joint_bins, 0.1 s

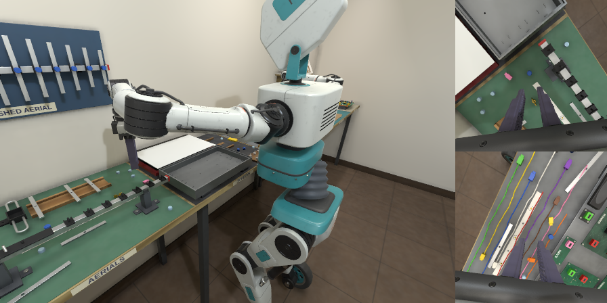R joints -4 96 8 85 -84 94 -114, 370 -590 927, 0 0 -100, 94 34 0, 26. L joints 125 70 -123 94 -78 90 -100, 443 436 934, 0 -1 -100, -86 50 -1, 26. Torso joints 301. Base. Camera -232 754 1306, 56 -71 -42, -78 -63 3

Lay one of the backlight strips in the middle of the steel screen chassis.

129 111 139 128 108 138 137 52 125 131 126 116 126 126 126 53 127 128 128 128
